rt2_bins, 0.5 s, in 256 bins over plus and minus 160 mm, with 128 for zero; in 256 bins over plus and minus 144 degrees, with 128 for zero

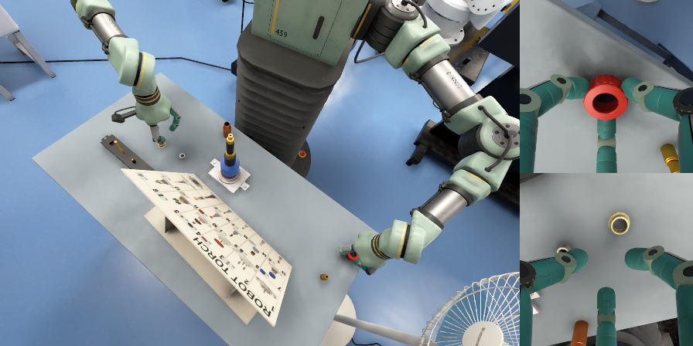R 437 -268 92, 0 0 -100, -91 -42 0, 38, tips 0 -27 146, 23 14 147, -24 14 146. L 523 411 19, 0 -1 -100, 70 71 -1, 32, tips 0 23 146, 21 -13 146, -21 -11 146. Base. Camera 746 103 744, -43 -6 -90, -39 91 12

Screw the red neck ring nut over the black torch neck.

0 131 117 101 128 128 127 186 128 128 128 128 128 128 128 128 128 128 128 128 128 128 128 225 128 128 128 128 128 128 128 128 128 128 128 128
